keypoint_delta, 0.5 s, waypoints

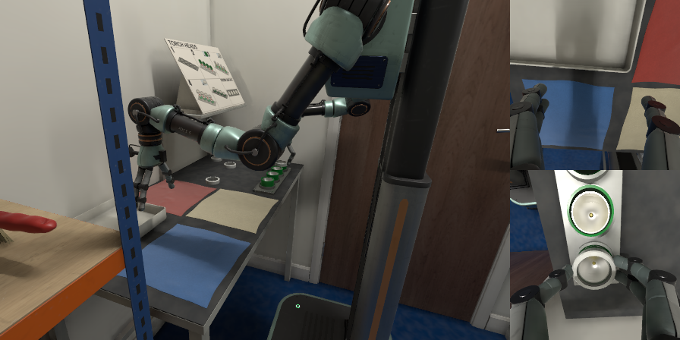R 139 412 1267, 0 100 0, -94 0 35, 53, tips 0 -37 145, 12 32 146, -12 34 146. L -273 341 716, 0 100 0, 32 0 95, 126, tips 0 75 145, 12 -74 147, -12 -74 147. Base. Camera 1216, 1 34 94, 100 -3 0

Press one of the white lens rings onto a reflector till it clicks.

R499503500487500503515501493t500515498i500489498m500488498 L500501500
